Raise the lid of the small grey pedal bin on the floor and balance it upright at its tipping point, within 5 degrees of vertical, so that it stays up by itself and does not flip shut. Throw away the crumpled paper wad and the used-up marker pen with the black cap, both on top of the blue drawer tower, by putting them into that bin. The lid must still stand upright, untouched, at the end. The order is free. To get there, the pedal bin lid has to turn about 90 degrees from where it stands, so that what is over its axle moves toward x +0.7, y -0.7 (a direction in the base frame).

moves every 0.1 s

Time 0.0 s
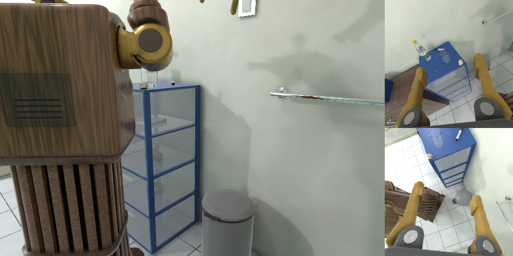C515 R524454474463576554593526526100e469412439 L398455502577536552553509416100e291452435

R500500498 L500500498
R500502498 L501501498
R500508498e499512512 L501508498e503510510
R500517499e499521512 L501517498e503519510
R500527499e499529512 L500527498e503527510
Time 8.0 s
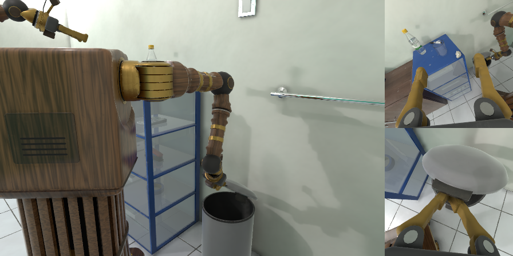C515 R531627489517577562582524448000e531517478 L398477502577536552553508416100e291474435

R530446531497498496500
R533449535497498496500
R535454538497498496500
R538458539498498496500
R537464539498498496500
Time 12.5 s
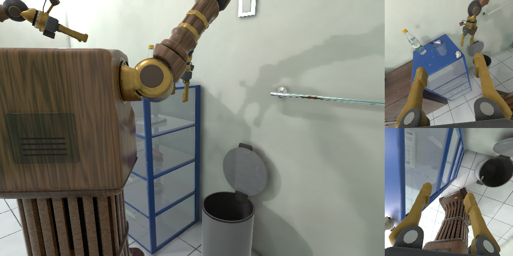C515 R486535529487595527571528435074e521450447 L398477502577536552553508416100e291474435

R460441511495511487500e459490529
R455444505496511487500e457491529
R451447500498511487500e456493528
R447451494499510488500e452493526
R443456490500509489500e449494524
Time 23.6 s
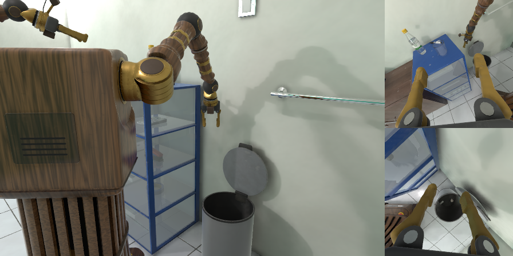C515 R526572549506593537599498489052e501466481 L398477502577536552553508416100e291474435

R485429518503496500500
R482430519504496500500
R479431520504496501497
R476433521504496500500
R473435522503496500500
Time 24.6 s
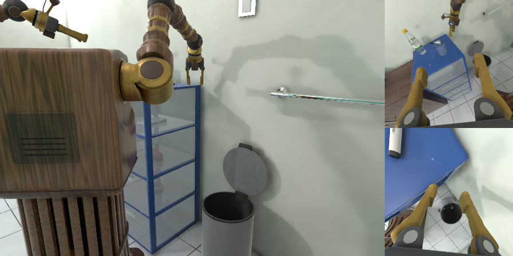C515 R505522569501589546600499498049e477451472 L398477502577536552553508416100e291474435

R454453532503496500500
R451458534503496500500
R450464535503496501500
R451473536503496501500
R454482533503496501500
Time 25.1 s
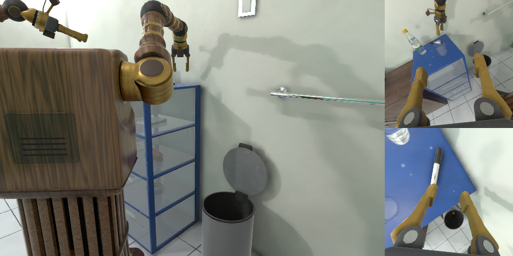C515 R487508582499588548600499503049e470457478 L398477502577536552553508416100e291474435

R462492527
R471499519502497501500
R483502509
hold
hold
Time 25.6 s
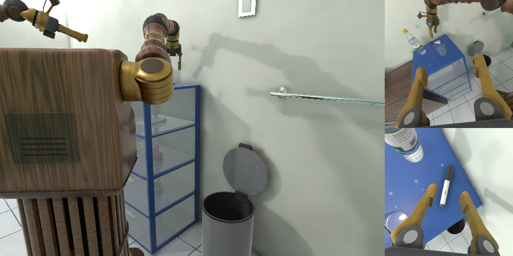C515 R477506591497587550600500506049e470467485 L398477502577536552553508416100e291474435

hold
hold
hold
R499510495500499500500
R498520497499499500500
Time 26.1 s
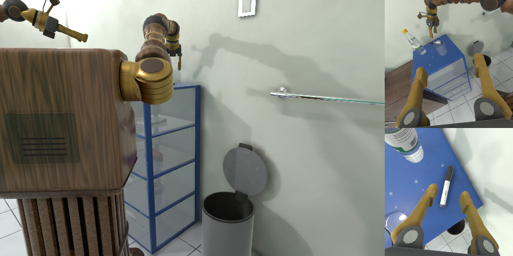C515 R476507591497587550600500507049e470467485 L398477502577536552553508416100e291474435

R498532500
R498537502499499500500
R499537501
R499534501
R499530500
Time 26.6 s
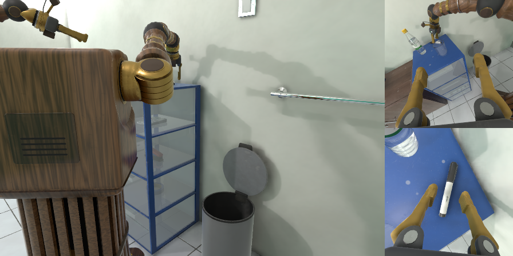C515 R476521594496587549600500508049e469473488 L398477502577536552553508416100e291474435

R499524500500500500500
R499517498
hold
hold
hold
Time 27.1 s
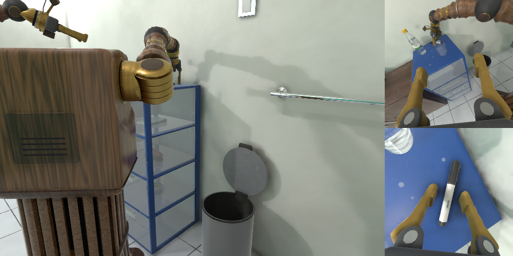C515 R476526596497588548600500508049e470476490 L398477502577536552553508416100e291474435

R500500493500500500460
R500500493500500500460
R501500493500500500460
R501500493501500500464
hold
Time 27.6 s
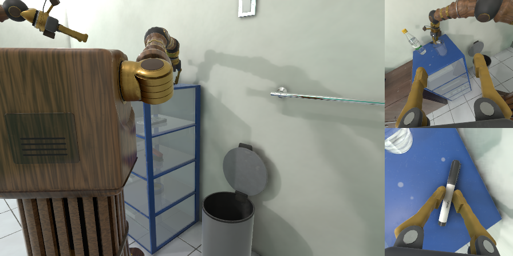C515 R476526596497588548600500508015e470477490 L398477502577536552553508416100e291474435

hold
hold
hold
R502491490
R505480486501502499500
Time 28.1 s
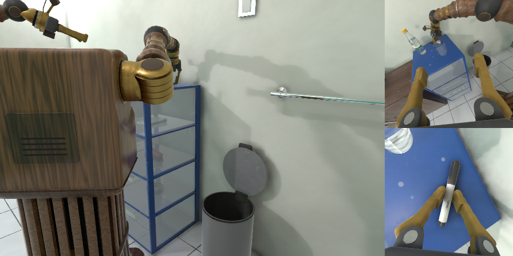C515 R476525596497587549600499508015e469476490 L398477502577536552553508416100e291474435

R515469477502503498500
R525465468502504497500
R537469459502504496500
R546477454501505496500
R552490451500505496500
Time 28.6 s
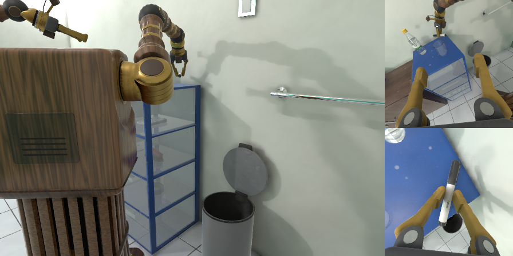C515 R488514583503586551600495502015e468460479 L398477502577536552553508416100e291474435

R555500450500504496500
R555512450499504496500
R553521451498504496500
R549531453497503496500
R546539456496503496500
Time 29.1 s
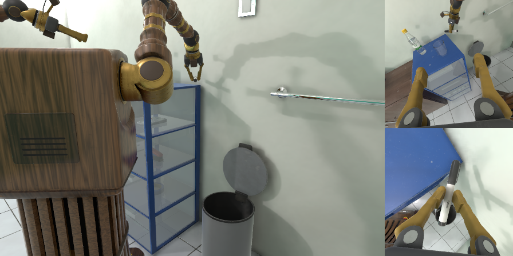C515 R509521565510586550599490498015e473449469 L398477502577536552553508416100e291474435

R542546459496502496500
R537552461495502497500
R531557464495502497500
R527561467495502497500
R522564470495502497500
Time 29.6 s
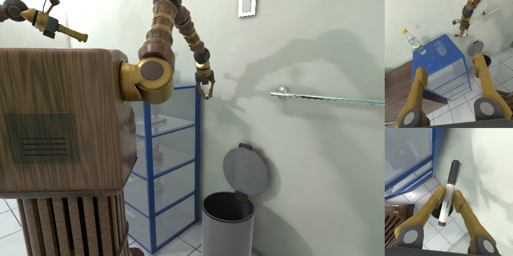C515 R522542552515589544599486496015e483449469 L398477502577536552553508416100e291474435

R518566472495501497500
R515568473495501497500
R512569474494500497500
R510569475494500497500
R508569476495500498500
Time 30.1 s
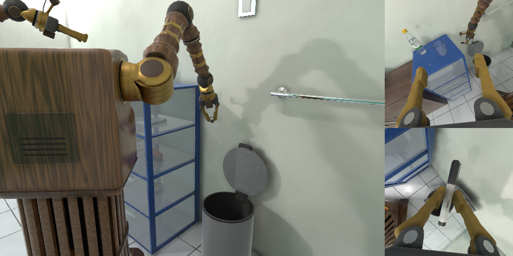C515 R528570542519591537598481497015e493458477 L398477502577536552553508416100e291474435

R506569476495500498500
R505570475496500498500
R505569475496500498500
R506569474496499498500
R507568473496499498500
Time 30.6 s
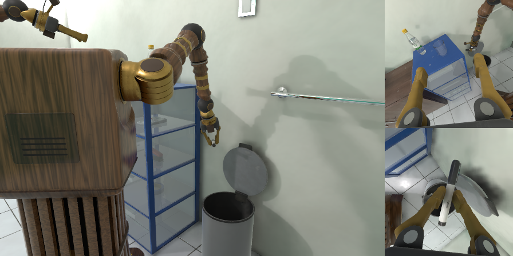C515 R530597533521593531598478498015e503474485 L398477502577536552553508416100e291474435

R507568472496499498500e515562520
R507567471497499498500e513563517
R508567470498499498500
R510566469498499498500
R512565467
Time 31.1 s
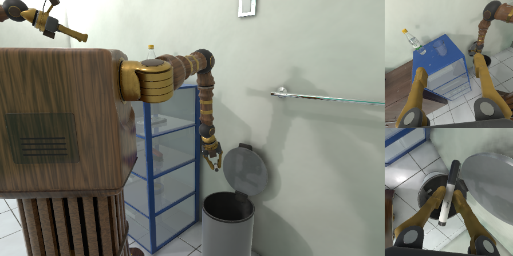C515 R533625523523593527597476501015e513496489 L398477502577536552553508416100e291474435

R514564467499499498500
R515563466
R517563466500498498500
R519563467501498498500e510569485
R520563469501498498500
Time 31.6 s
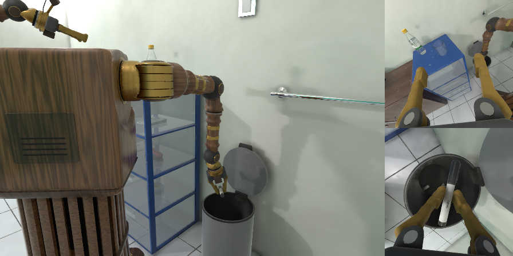C515 R539651510525593527596473502015e522521485 L398477502577536552553508416100e291474435

R519564473502499498500
R517561478502499498500
R514557484502499498500
R511547489
R506535494501499499531
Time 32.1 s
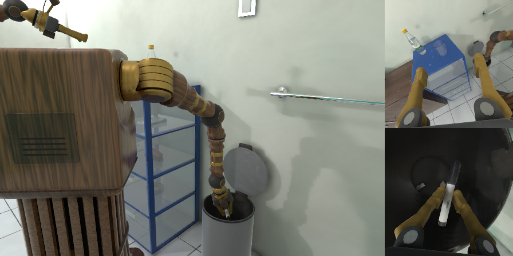C515 R546674504528592529595470503015e522547475 L398477502577536552553508416100e291474435

R503521496
R500509498501500500500
hold
hold
R501499498
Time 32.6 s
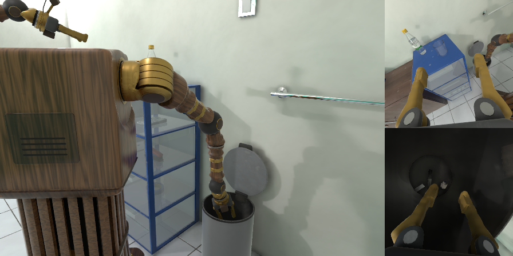C515 R546678503528592529595470503046e521553472 L398477502577536552553508416100e291474435

hold
hold
hold
R500488497
R498475496
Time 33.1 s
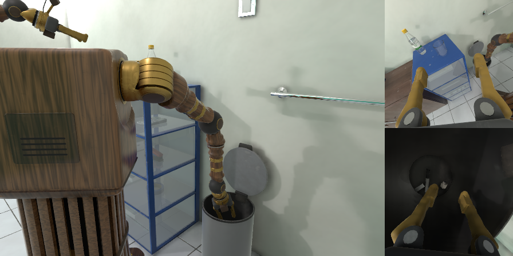C515 R546676503528591530595470503046e521553472 L398477502577536552553508416100e291474435

R496457493
R492445490500500500509e512446520
R489435485
R486430481500500500531
R483429477
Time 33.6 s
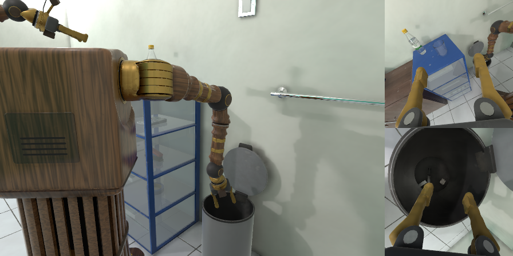C515 R542654499527591530595470503074e529531477 L398477502577536552553508416100e291473435

R480431474499500500534e508438505
R477437472e504445504
R477444471e500452502
R480456474e498463502
R484467478e495476503
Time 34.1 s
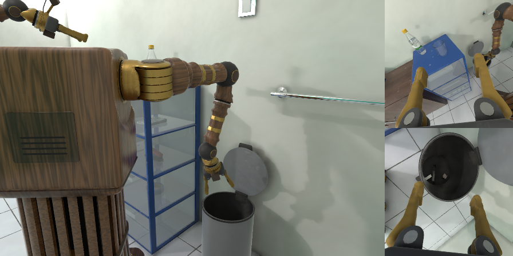C515 R533631489527592530596471503099e534508475 L398477502577536552553508416100e291473435

R490480486e493487505
Re492494507
hold
hold
hold
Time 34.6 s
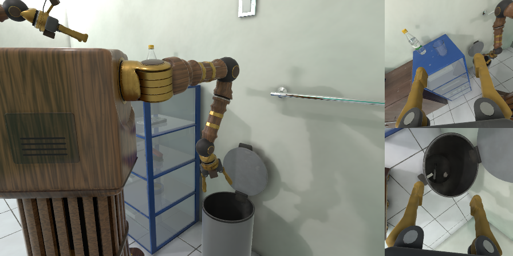C515 R531628487527592529595470503099e535504475 L398477502577536552553508416100e291473435

hold
hold
hold
hold
hold
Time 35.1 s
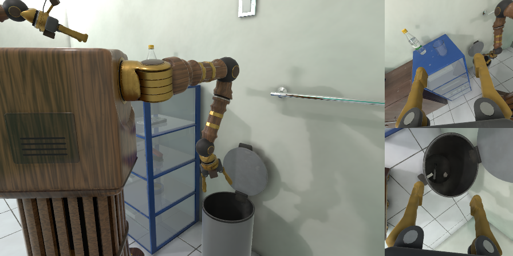C515 R531628487527592529595470503099e535504475 L398477502577536552553508416100e291474435

hold
hold
hold
hold
hold
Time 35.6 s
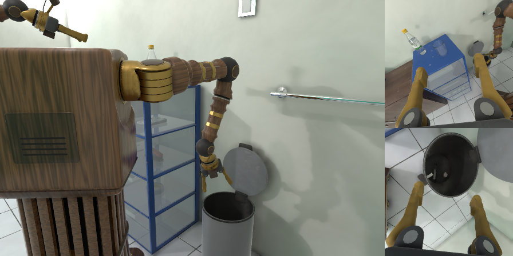C515 R531628487527592529595470503099e534504475 L398477502577536552553508416100e291474435

hold
hold
hold
hold
hold
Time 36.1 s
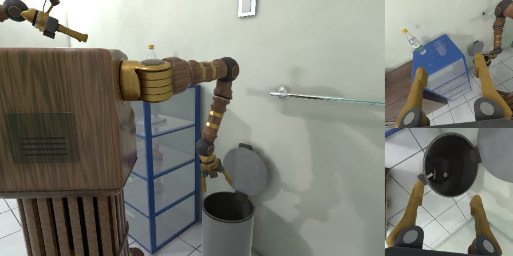C515 R531628487527592529595470503099e534504475 L398477502577536552553508416100e291474435

done
